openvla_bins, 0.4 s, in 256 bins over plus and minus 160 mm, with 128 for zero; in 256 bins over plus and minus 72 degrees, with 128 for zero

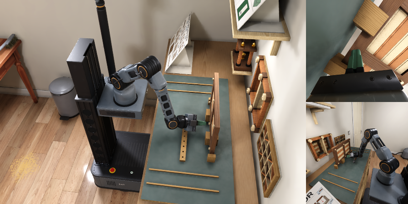R 286 121 1612, 97 7 22, 8 -100 -2, 0. Base. Camera 1322, -3 -70 -72

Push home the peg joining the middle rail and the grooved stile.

138 129 126 128 128 128 1 128 128 128
